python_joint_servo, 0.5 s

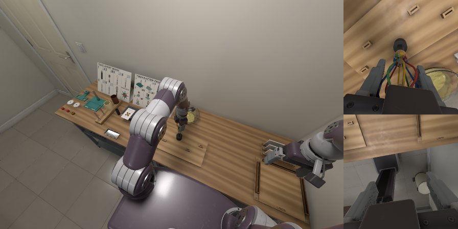R joints 21 -13 19 118 0 55 -21, 303 -281 491, 0 0 -100, 0 -100 0, 94. L joints -2 49 24 80 -3 28 139, 496 180 200, -1 3 -100, 72 69 1, 58. Torso joints 969. Base. Head 24 52. Camera 11 30 978, 56 25 -79, 41 -91 0
right.servo_j([0.366, -0.228, 0.339, 2.064, 0.000, 0.966, -0.366])
right.gripper.move(0.094)
left.servo_j([-0.033, 0.862, 0.414, 1.389, -0.053, 0.490, 2.419])
left.gripper.move(0.058)
torso.move(0.969)
base.move(0.000, 0.000, 0.000)
head.move(0.417, 0.909)

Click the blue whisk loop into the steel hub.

right.servo_j([0.363, -0.224, 0.339, 2.061, 0.000, 0.967, -0.363])
left.servo_j([-0.031, 0.899, 0.417, 1.365, -0.054, 0.475, 2.419])
left.gripper.move(0.048)
head.move(0.416, 0.909)
